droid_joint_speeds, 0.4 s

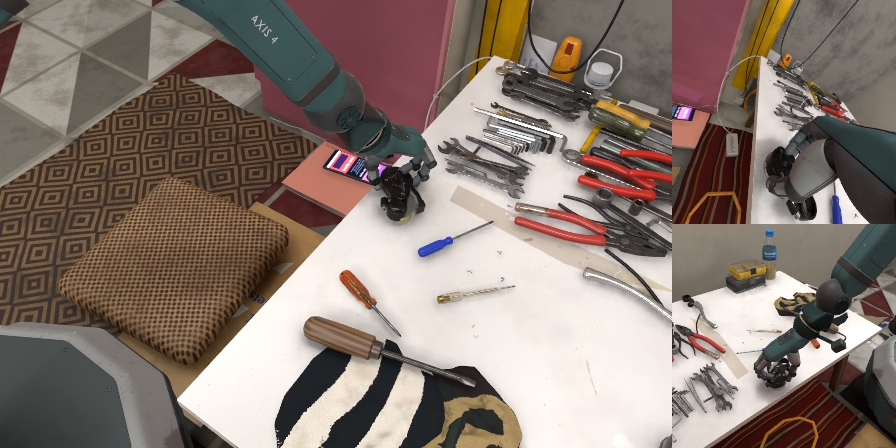R joints 25 59 89 -3 9, 654 -251 429, 3 9 -100, 85 -52 -2, 36, tips 15 27 124, 17 72 108, 1 85 126. Torso joints 286. Camera 80 -556 1086, 53 37 -76, 58 -82 0

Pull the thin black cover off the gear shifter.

[0.00, 0.00, 0.00, 0.00, 0.00, 0.39, 0.014, -0.058, 0.003, 0.000, 0.000, 0.000, -0.003, 0.040, 0.001, 0.000]
